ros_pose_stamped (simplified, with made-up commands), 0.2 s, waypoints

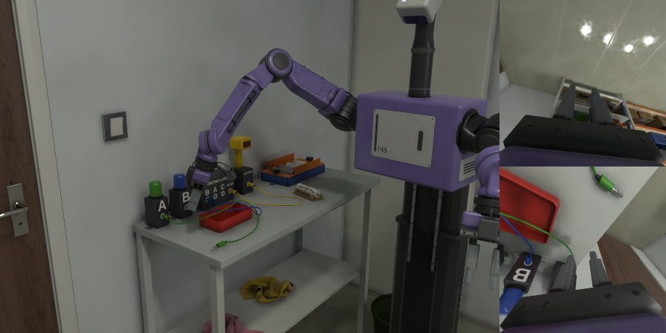R 582 -428 961, 24 -22 -95, 67 74 0, 28. L 503 413 1023, 31 9 -95, -29 96 0, 28. Camera 1349 728 1479, -63 -73 -28, -75 66 -1
right_pose: {position: {x: 0.5817, y: -0.4279, z: 0.9611}, orientation: {x: 0.357, y: 0.920, z: -0.058, w: 0.153}}
right_gripper: {position: 0.0277}
left_pose: {position: {x: 0.5026, y: 0.4131, z: 1.0227}, orientation: {x: -0.147, y: 0.976, z: 0.023, w: 0.161}}
left_gripper: {position: 0.0283}

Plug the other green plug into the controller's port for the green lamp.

right_pose: {position: {x: 0.5749, y: -0.4055, z: 0.9619}, orientation: {x: 0.267, y: 0.950, z: -0.043, w: 0.158}}
left_pose: {position: {x: 0.5027, y: 0.4128, z: 1.0227}, orientation: {x: -0.147, y: 0.976, z: 0.023, w: 0.161}}
